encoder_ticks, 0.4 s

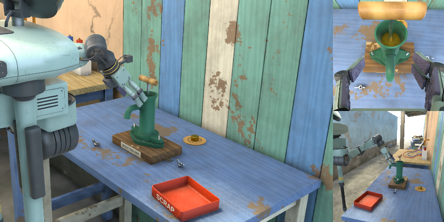R joints -97 91 59 130 -89 -82 145, 642 189 219, 61 1 -79, 1 -100 -1, 94. Torso joints 601. Base. Camera -288 -1020 727, 63 70 -34, 75 -66 4
946,3079,2719,3528,1038,1112,3696,94,601,0,0,2048

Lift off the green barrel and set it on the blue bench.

935,2938,2836,3594,1320,1277,3669,88,601,0,0,2048
